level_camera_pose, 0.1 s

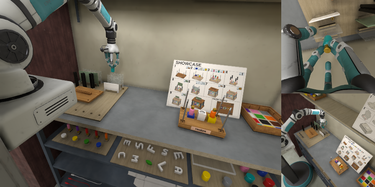R -196 271 970, 0 100 0, -13 0 99, 68, tips 0 -53 147, 12 -4 150, 7 11 150, -35 48 147, -15 -5 151. Base. Camera 486, 3 46 89, 100 -6 0
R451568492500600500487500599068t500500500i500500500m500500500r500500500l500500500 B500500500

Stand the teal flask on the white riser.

R463566482500600500486500599053i494503497m496494497l508503496
